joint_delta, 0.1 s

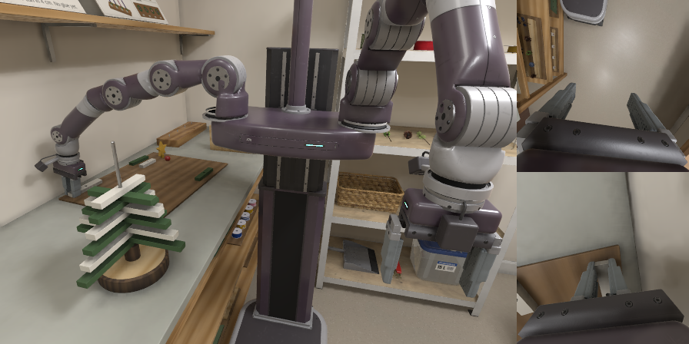R joints 89 94 2 33 -1 43 99, 72 -769 26, -1 -14 -99, -11 -98 15, 23. L joints 8 38 13 90 0 40 -8, 499 246 239, 0 0 -100, 0 100 0, 94. Torso joints 876. Base. Camera 867 81 531, -90 -19 -39, -22 98 2

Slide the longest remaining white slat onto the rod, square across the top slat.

R499492504507499498501477 B500500500
